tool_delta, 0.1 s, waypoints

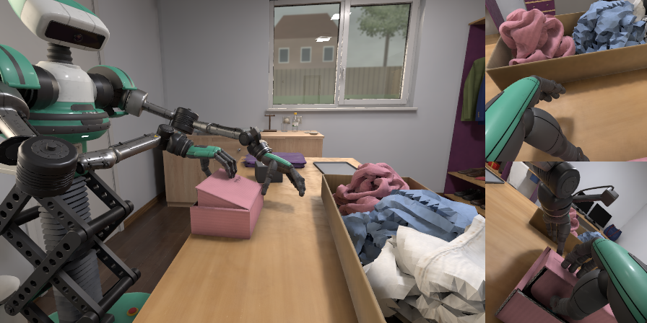R -62 223 806, 44 90 -1, 90 -44 -7, 46, tips 16 15 124, 21 76 125, 4 77 125, -12 73 121, -27 75 109. L 123 267 784, -2 85 -53, -100 2 7, 96, tips 15 13 123, 21 -105 124, 4 -106 125, -12 -107 121, -28 -105 102. Base. Camera 1131, 0 21 98, 100 1 0

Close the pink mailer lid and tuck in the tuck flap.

R500498499515500502499t500500500i500500500m500500500r500501500l500501500 L499502502499500500500t499510496i500500500m500500500r500500500l500500500 B500500500
